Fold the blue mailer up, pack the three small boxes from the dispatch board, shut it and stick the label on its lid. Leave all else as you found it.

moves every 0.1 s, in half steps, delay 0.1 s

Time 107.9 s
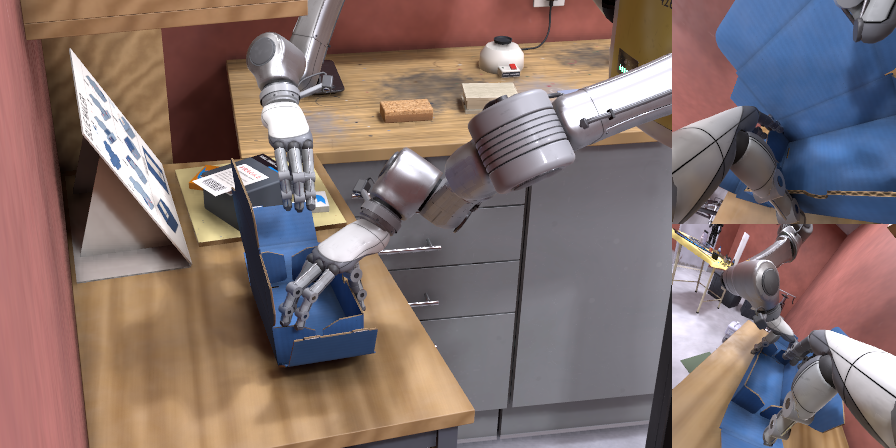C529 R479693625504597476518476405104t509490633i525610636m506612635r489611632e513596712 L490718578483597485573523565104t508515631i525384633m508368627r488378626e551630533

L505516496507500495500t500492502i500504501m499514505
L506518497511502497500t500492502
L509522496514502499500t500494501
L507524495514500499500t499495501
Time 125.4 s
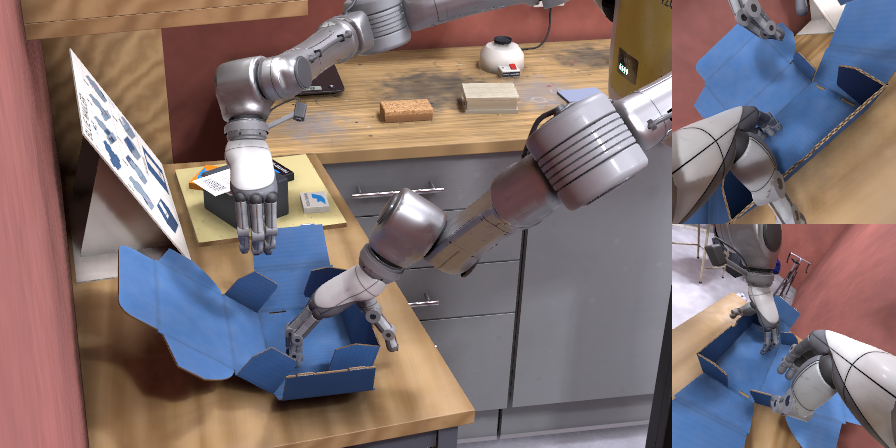C529 R465697597496600501515501401034t515526634i524576635m507576635r489576632e512642691 L497726566510600500599490505104t508518629i525380630m507383630r489378627e565622510

Lm500515504
R500506500t500501500i500498500m500498500r500499500 Lm500514504
R498522499t500505499m500499500 Lm500513505
R496538495501500498500t500501500i501500500r500498500 Lm500512505
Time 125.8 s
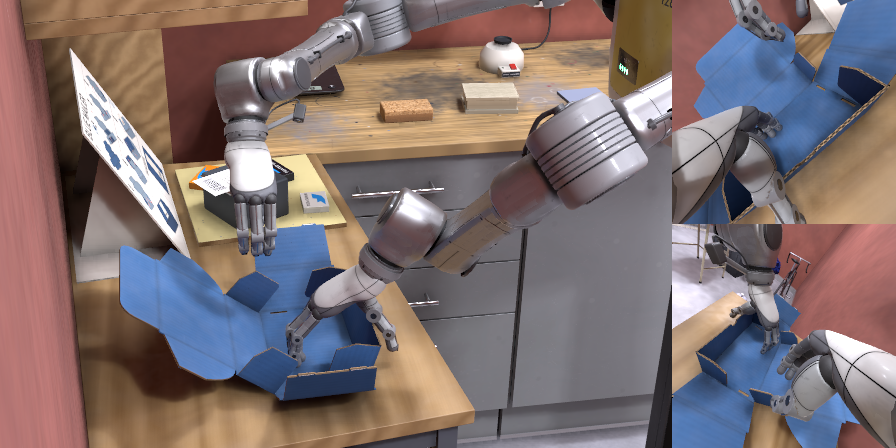C529 R465699597496600501515501401031t515527634i524574635m507575635r489575632e512643691 L497726566510600500599490505104t508518629i525380630m507384631r489378627e565622510

R493552496t500502500i500498500m500498500r500497500 Lm500511505
R493556496t500505499i500497499r500496500 Lm500510504
R495550497t500499500i500501500m500499500r500499500 Lm500509504
R499540497t500501500i500498500m500497500r500497500
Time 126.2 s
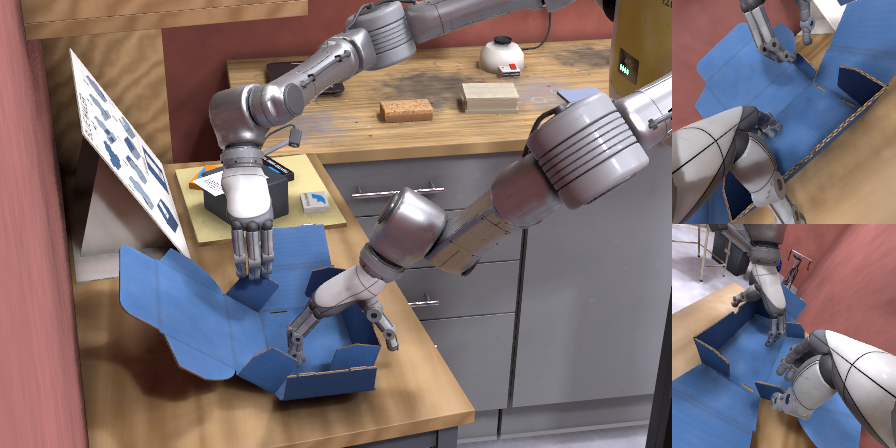C529 R464712596497600501516502401027t515530633i525573635m507573635r489572632e514648686 L497726566509600500599491505104t508518629i525380630m507384632r489378627e565622510

R500532500t500501501m500496500 Lm500507503
R502522501i500496500m500496500
R502510501t500501500i500500501m500499500 Lm500506503
R500502500t501510497i500495499m500497499 Lm500505503
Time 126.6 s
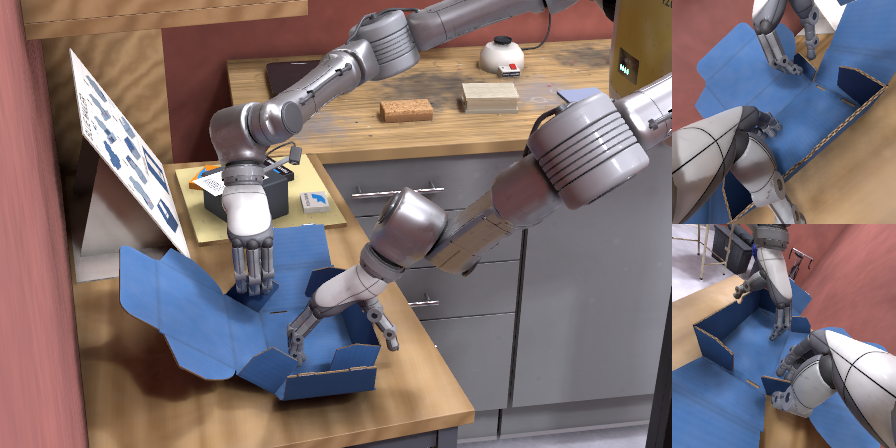C529 R464716596497600501516502401022t516532634i525571636m507569635r489570632e515651685 L497726566509600500599491505104t508518629i525380630m507383631r489378627e565622510

Rt500501500i500499500m500499500 Lm500504503
Rt500502501i500496500m500497500r500497500 Lm500503503
Ri500497501m500496501r500494500
Rt500503500i500496500m500496500 Lm500502503
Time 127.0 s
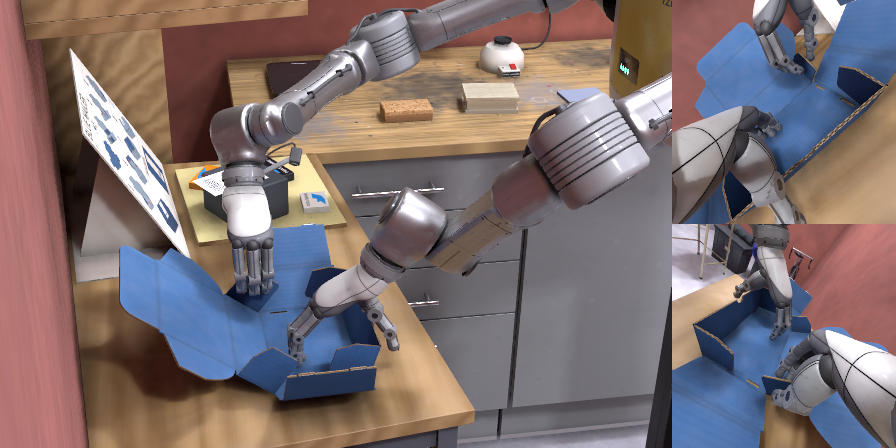C529 R464716596497600501515502401015t516535634i525567636m507566635r489567632e515651684 L498726566509600500599491505104t508518629i525380630m507383631r489378627e565622510

Rt501505500i500495500m500495500r500494500 Lm500501503
Ri500495500m500495500r500494500 Lm500501502
Rt501504500i500495500m500495500r500494500 Lm500500502
Rt501504500i500494500m500495500r500494499
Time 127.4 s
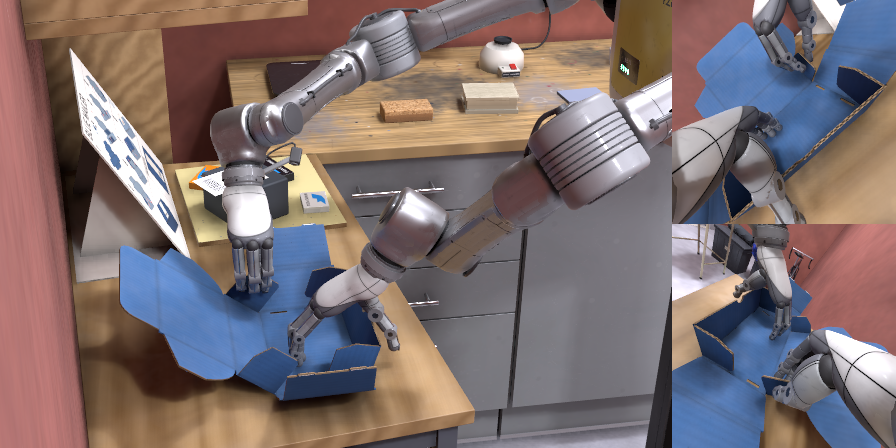C529 R464716596497600501515502401004t517540634i525561636m507560635r489559632e515651684 L498726566510600500599490505104t508518629i525380630m506382631r489378627e565622510

Rt501504500i500494500m500495500r500499499 Lm500499502
Rt501509497i499496498m500498499r500497499
Rt502520492i498491495m499496497r500496498 Lm500499502
Rt503530485i497486492m499492494r500495498 Lm500498502
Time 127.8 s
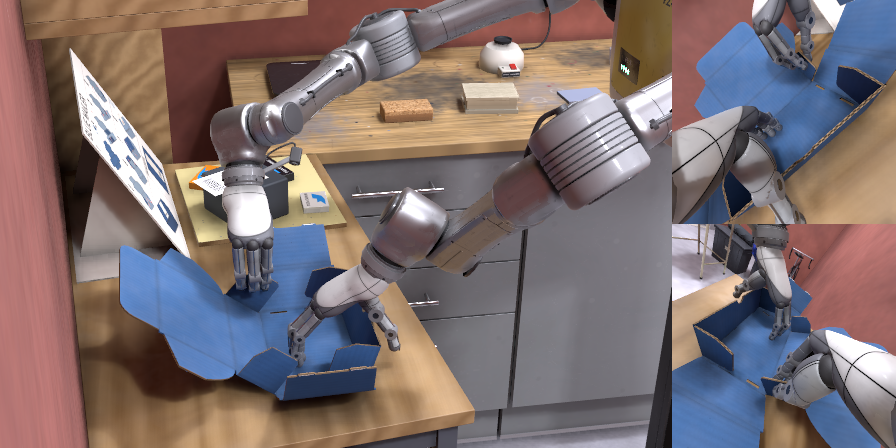C529 R464716596497600501516502401000t517543634i525557635m506558635r489558632e515651684 L498726566510600500599490505104t508518629i525380630m506381631r489378627e565622510

Rt503528487
Rt503528487i497485493m500490495 Lm500497502
Rt503527487r500495498
Rt503527487 Lm499496502
Rt503528487
Rt503527487 Lm500495502
R504500502501502503500t502527487
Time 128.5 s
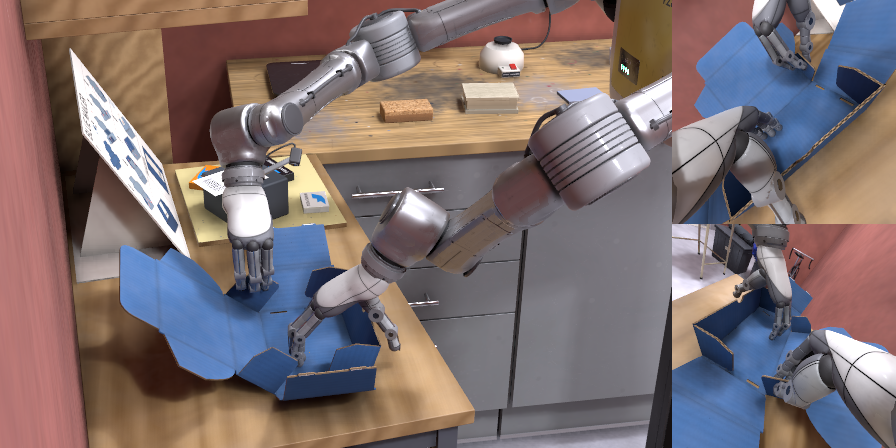C529 R464716596497600501516502401000t517543634i525556635m507558635r489558631e515651684 L498726566510600500599490505104t508518629i525380630m506381631r489378627e565622510

R512502504499502511500t502527487 Lm500495501
R521506507498500517500t502527487 Lm500494501
R526510507497500519500t502527487
R526514507496500520500t502527487 Lm500494501
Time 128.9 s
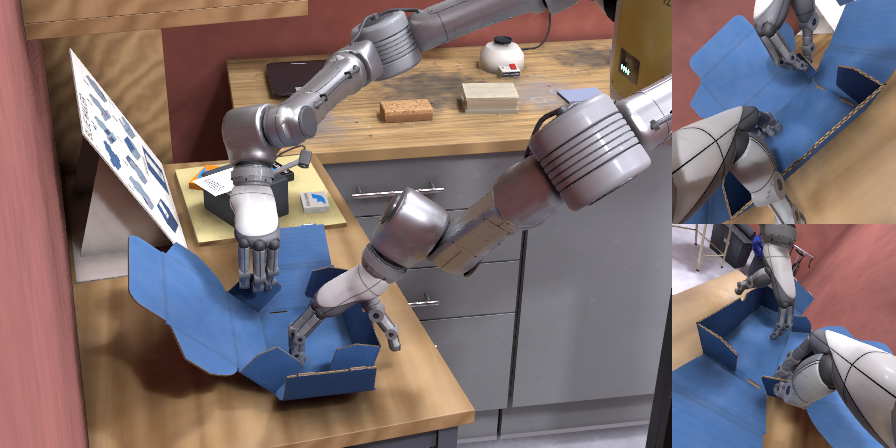C529 R467716596485599500515502401000t517543634i525556635m507557635r489558631e516654692 L498726566510600500599490505104t508518629i525380630m506380631r489378627e565622510

R526516507496500520500t502527487e512518541 Lm500494501
R527520505495500518500t502527487
R524520506495500518500t502527487 Lm500493501
R524522506498502517500t502527487
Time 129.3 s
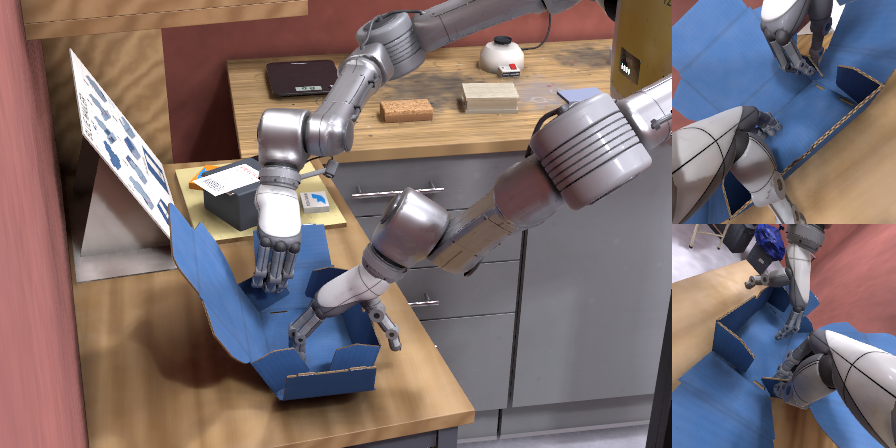C529 R470718597471596496515501401000t517543634i525556635m507557634r489558631e519658700 L498726566510600500599490505104t508518629i525380630m507380631r489378627e565622510

R524522506498502517500t502528487
R519522506497500514500t502528487m499491496 Lm500493500
R512516504t502528487
Rt502528487r500495498
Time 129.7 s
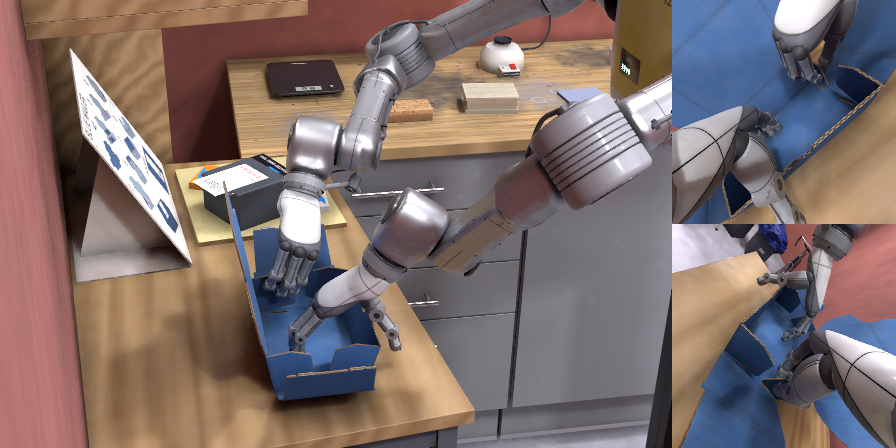C529 R474720598459591494515500401000t517543634i525556635m507557634r489558631e523664704 L498726566510600500599490505104t508518629i525380630m507380630r489378627e565623510

Rt502528487 Lm500493501
Rt502528487
Rt502528487 L504518500m500492501
R503510504t502528487 L506504501500498491500
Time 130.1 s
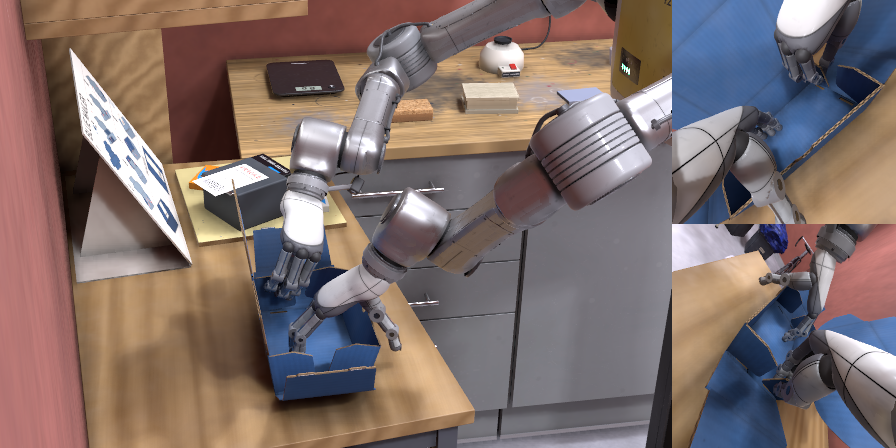C529 R474720597459591494515500401000t517543634i525556635m507557634r489558631e523664704 L499726566510600500599490505104t508518629i525380630m507379632r489378627e565622510

R504512505t502528487i497486494 L506488501500496496500m500492500
Rt502528487 L504472502502496501500
Rt502528487 L503454504502492505500t500497501i500502501m500506501r500503501
R503508504t502528487 L503442504499484506500t500495501i500501500m500510501e498470499
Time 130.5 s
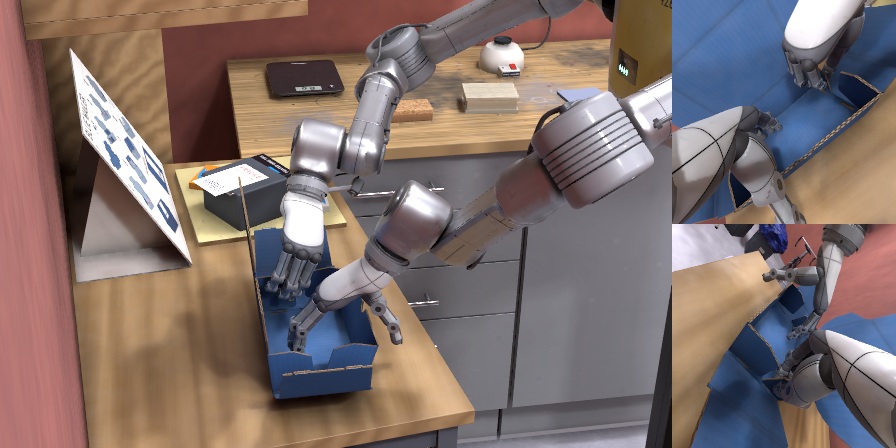C529 R474721598460591494515500401000t517543634i526556635m507557634r489557631e523664705 L499719566506600501599494510104t508517629i525381631m507376632r489380627e567620508

Rt502528487 L497438501498478508500t500499500i500499500m500510502r500501501e497468501
Rt502528487 L494438494497472510500t500497502i500502502m500507502r500503502e497472501
Rt502528487 L493448492498470508500t500499502i500504503m500506503r500505503e495478504
Rt502528487 L493466492497468505500t500497502i500506503r500506503e488486514
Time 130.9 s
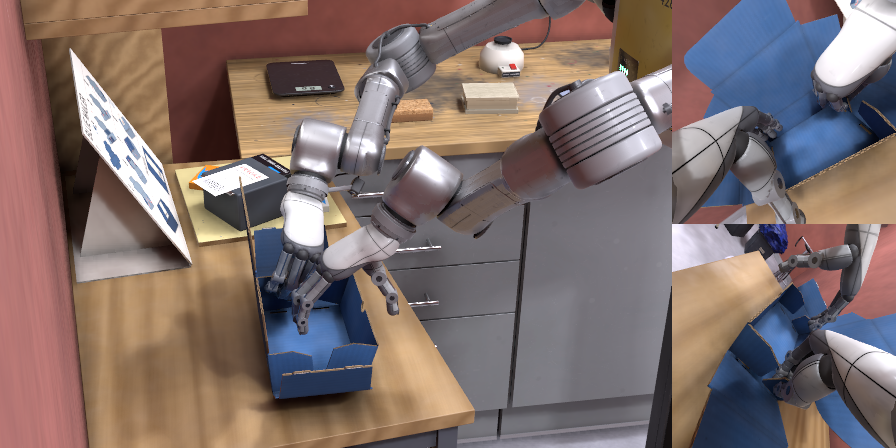C529 R474721598460591494515500401000t517543634i526556635m507557634r489557631e523664705 L497708565500600501596500528104t508514631i525382632m507385634r489383630e567613508

Rt502528487 L495484488498466504500t500496502i500507503m500504501r500505502
Rt502528487 L494496485498466504500t501495502
Rt502528487 L493498483496466503500i500504502m500503500r500504500
Rt502528487 L494498481496468503500t501496501i500503501
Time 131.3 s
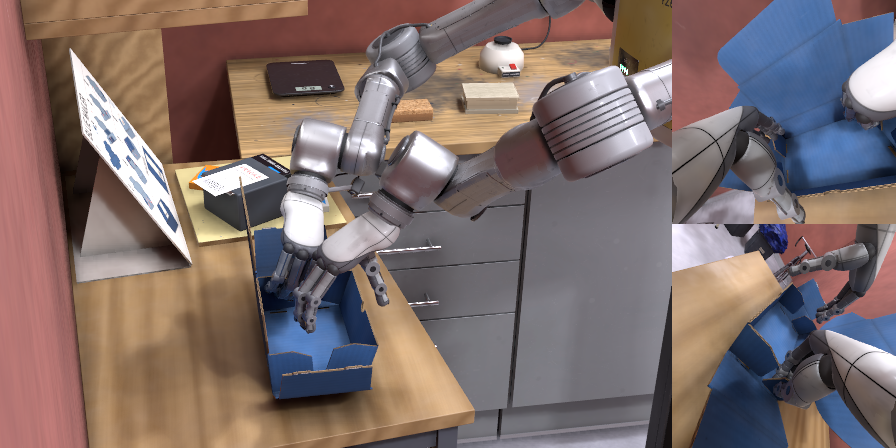C529 R474721598460591494515500401000t517543634i526556635m507557634r489557631e523664705 L496706561498600499584503554103t509509633i525389635m506390635r489390631e564614510

Rt502528487 L497498485499474502500t500496501i500505501
Rt502528487 Lt500498500i500498499
Rt502528487i495485493m499492497 L500500500t500499500i500496499
Rt502528487 L500500500497500501500t500501500i500495498
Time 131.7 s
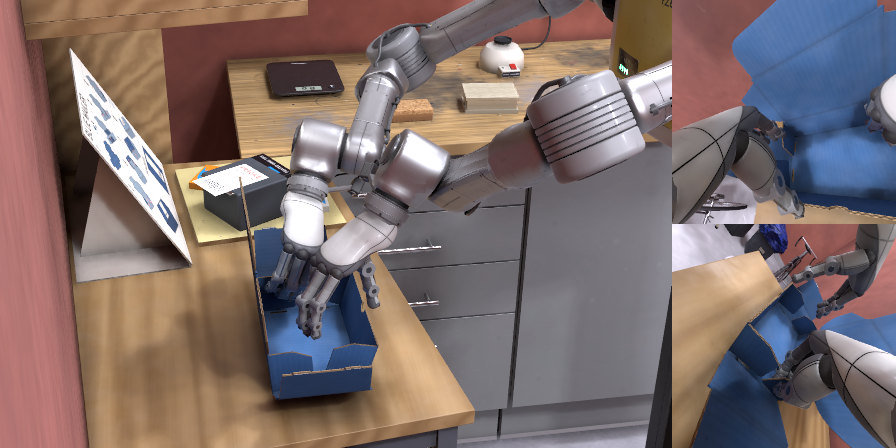C529 R474721598460591494515500401000t517543634i526556635m507557634r489557631e524664705 L495706559497600499579503561098t509506634i524394637m506390635r489391631e564615511

Rt502528487
Rt502528487
Rt502528487
Rt502528487
Rt502528487 L501500503
Rt502528487
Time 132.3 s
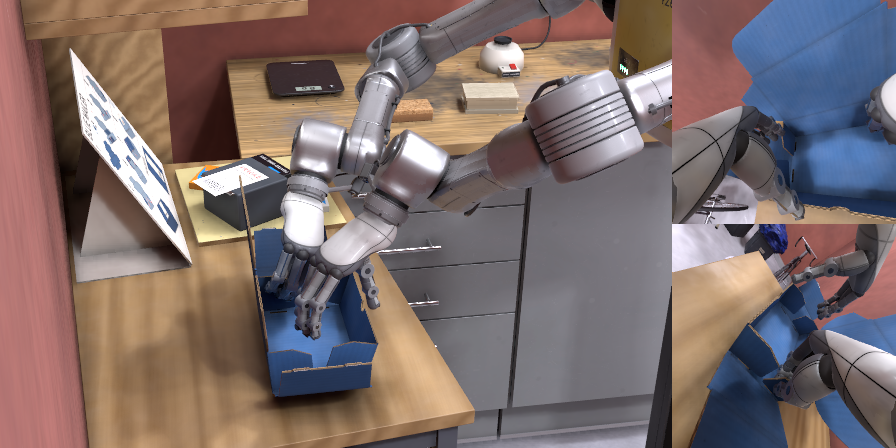C529 R474721598460591494515500401000t517543634i524557635m507557635r489557631e523664705 L495706559497600498579504561100t509507634i524391635m506390635r489391631e563615511

Rt502528487
Rt501528487
Rt501528487
Rt501528487 L500500500
Rt501528487i498485493 L501506498495502504500e494506506
Rt501528487 L501514498491504513500e493518508
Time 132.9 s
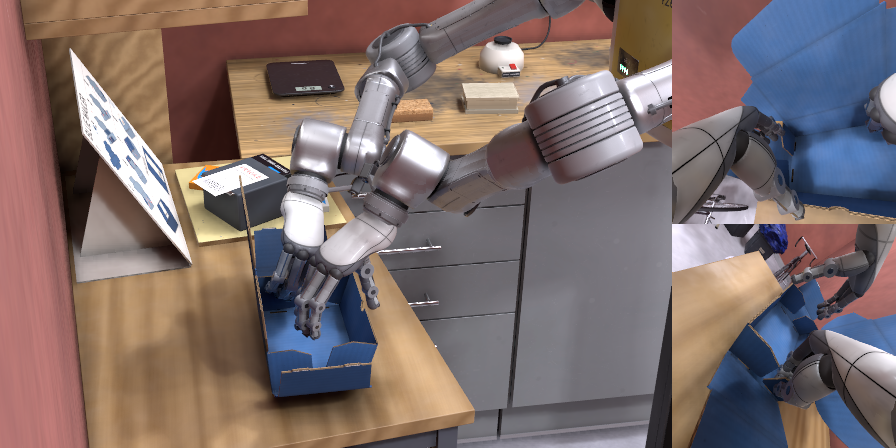C529 R474721598460591494515500401000t517543634i524557635m507557635r489557631e523664705 L495706559496600497579504561100t509507634i524391635m506390635r489391631e563616512

Rt501528487m499491496 L500516500492504511500e497522505
Rt501528487 L500514500e498516504
Rt501528487 L497510501499500502500e498510504
Rt501528487 L496510500e498510504
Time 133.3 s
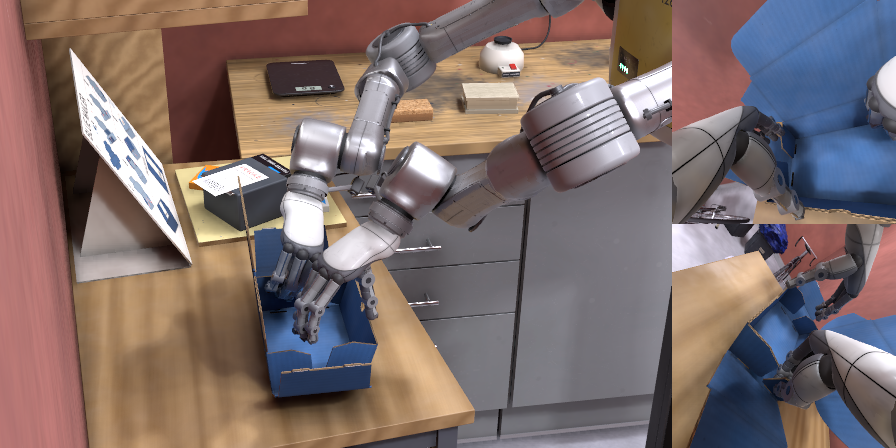C529 R474721597460591494515500401000t517543634i525557635m507557635r489557631e524664705 L494709558491599493580512559100t509507634i524391635m506390635r489391631e563619512

Rt501528487 L489502499e493504508
Rt501528487 L488500498e493504508
Rt501528487 L485500499t500497501e493502508
Rt501528487 L485500499t501496501
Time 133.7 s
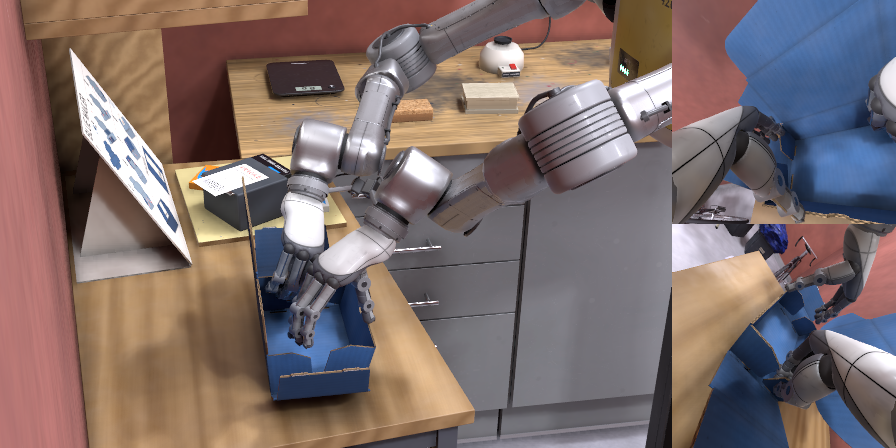C529 R474721598460591494515500401000t517543634i525557635m507557635r489556631e523664705 L492710558491599493580512559102t509509633i524391635m506390635r489391631e562619513

Rt501528487r500497499 L485500499t501495501
Rt501528487 L485502499t501494501
Rt501528487 L489502499t501494501
Rt501528487
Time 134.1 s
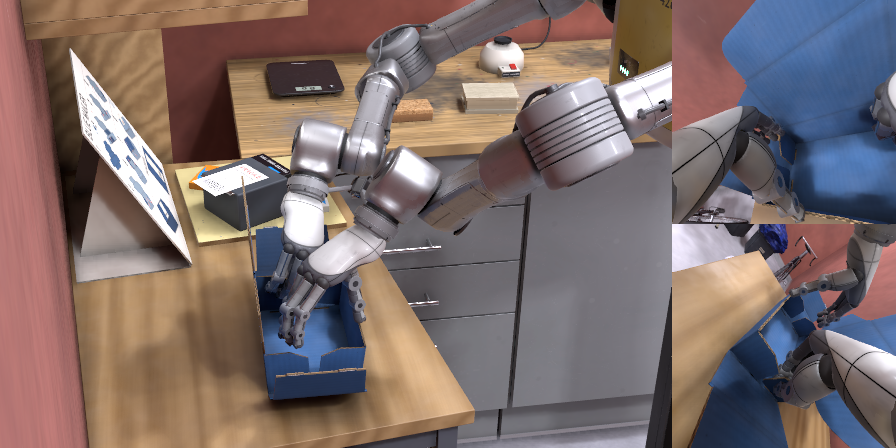C529 R474721598460591494515500401000t517543634i525557635m507557635r489557631e523664705 L489709558491599493580511559102t509509633i524391635m506390635r489391631e561619514

Rt501528487 L500504500t501494501
Rt501528487
Rt501528487 Lt501495501
Rt500528487
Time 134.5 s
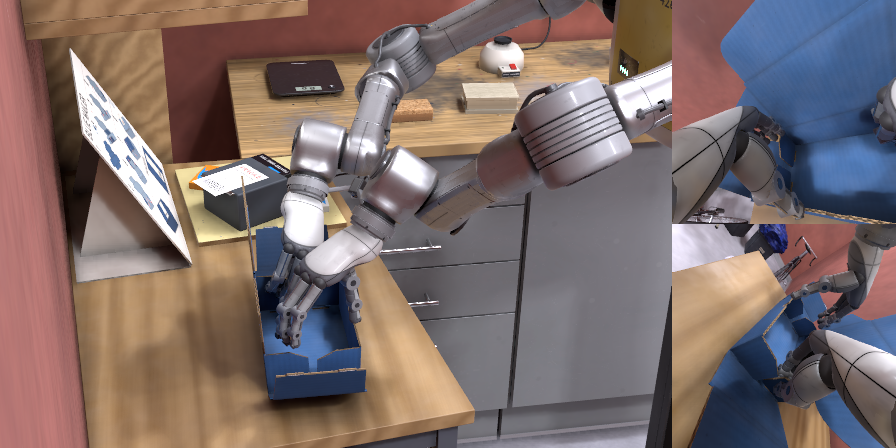C529 R474721598460591494515500401000t517543634i525557635m507557635r489557631e523664705 L488709558491599493580511559099t509506633i524391635m506390635r489391631e561619514

Rt500528487 L498506499501500498500t500496502
Rt500528487 L496512498507500492500
Rt500528487 L495516497508500489500
Rt500528487 L495518497508500489500
